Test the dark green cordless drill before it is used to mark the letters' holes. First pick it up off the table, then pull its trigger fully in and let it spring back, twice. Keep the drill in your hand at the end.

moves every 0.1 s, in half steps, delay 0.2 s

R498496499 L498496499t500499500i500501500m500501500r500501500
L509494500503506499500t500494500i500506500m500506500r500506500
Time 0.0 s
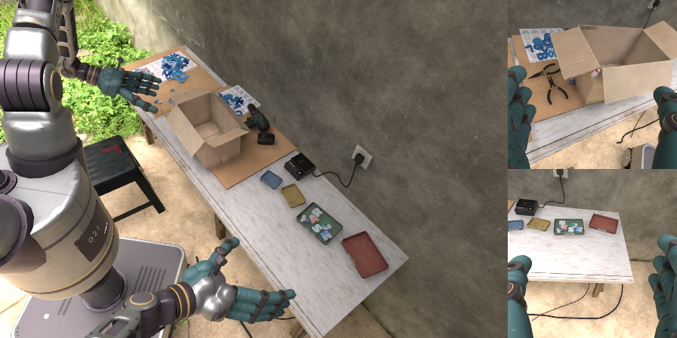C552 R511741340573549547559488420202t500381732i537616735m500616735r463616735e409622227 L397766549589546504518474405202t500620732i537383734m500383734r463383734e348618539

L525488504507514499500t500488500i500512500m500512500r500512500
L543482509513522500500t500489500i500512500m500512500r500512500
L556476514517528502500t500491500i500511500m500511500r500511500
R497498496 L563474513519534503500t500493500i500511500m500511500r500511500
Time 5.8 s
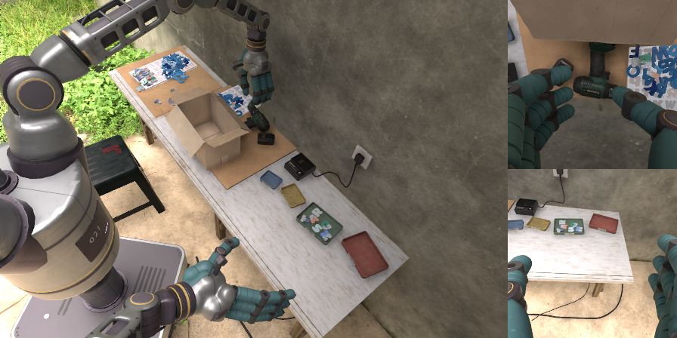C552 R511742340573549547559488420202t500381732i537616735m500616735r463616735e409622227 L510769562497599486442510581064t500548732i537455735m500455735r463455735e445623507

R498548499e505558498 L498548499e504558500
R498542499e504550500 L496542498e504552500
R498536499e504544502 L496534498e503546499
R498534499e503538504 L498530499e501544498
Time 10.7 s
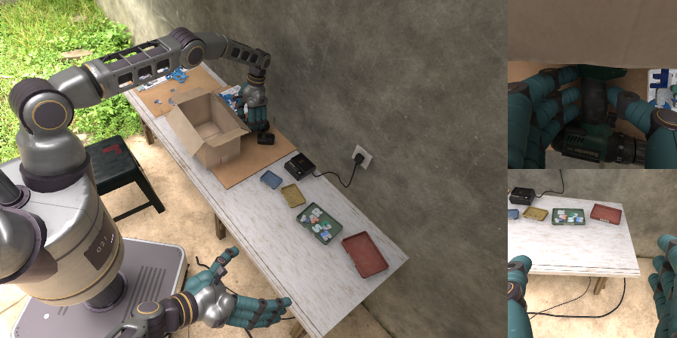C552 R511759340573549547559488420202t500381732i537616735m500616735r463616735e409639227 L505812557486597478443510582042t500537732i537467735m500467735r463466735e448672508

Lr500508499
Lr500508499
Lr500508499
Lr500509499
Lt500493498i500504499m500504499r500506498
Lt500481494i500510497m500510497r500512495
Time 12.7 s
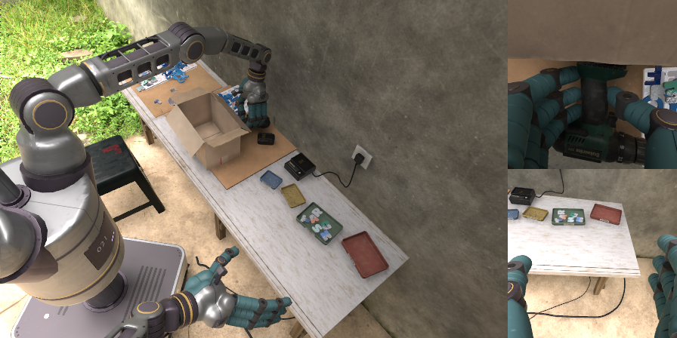C552 R511759340573549547559488420202t500381732i537616735m500616735r463616735e409639227 L505805557485596477443510581036t500535731i537469734m500470734r463472735e448666508

L500478500
hold
hold
hold
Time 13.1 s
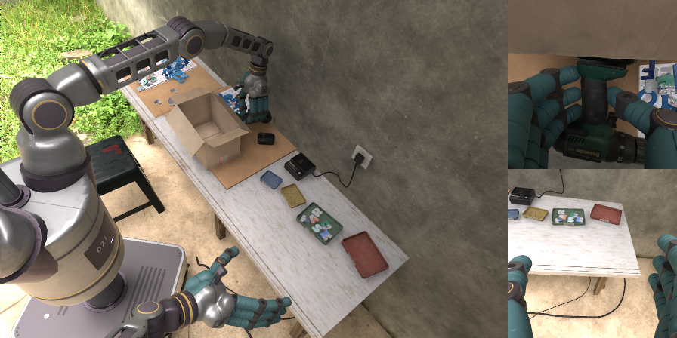C552 R511759340573549547559488420202t500381732i537616735m500616735r463616735e409639227 L506798558485596477443510581036t500535731i537469734m500470734r463472735e448662508

R498496499 L499488497504498497500
R500496509503500499500 L506486488505494496500
R501496519505498498500 L516484474505492494500
R500496530507498499500 L527482458505488491500
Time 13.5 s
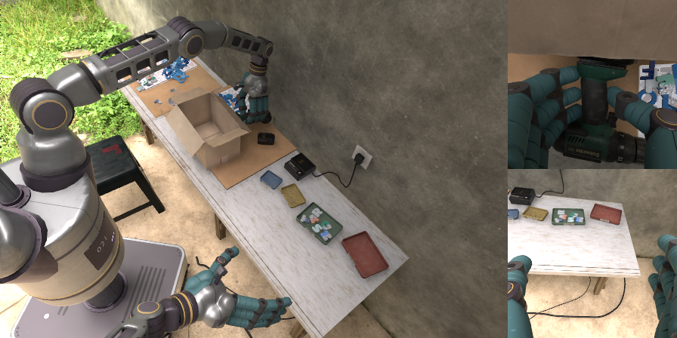C552 R511759340573549547559488420202t500381732i537616735m500616735r463616735e409640227 L506799558486596477442510581036t500535731i537469734m500470734r463472735e448660508

R501494537508498497500 L532480447505484491500
R502492548511498497500 L541478435505480491500
R503492551511496497500 L549478428502478492500
R503492554513496498500 L557480417499476493500
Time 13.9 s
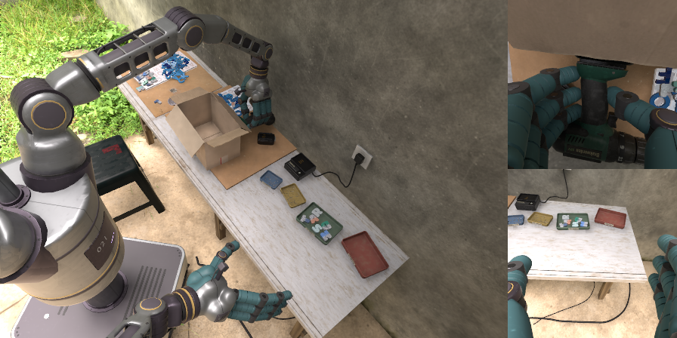C552 R512758346573546550560491421202t500381732i537616735m500616735r463616735e411644227 L511798550492597478436512576036t500535731i537469734m500470734r463472735e449652505

R505492555513496498500 L559480413496476495500
R505492555513496498500 L563478409495476497500e531494462
R503492554511496497500 L562476411494476499500e533504463
R501492555511496497500 L561474410490476502500e534514466
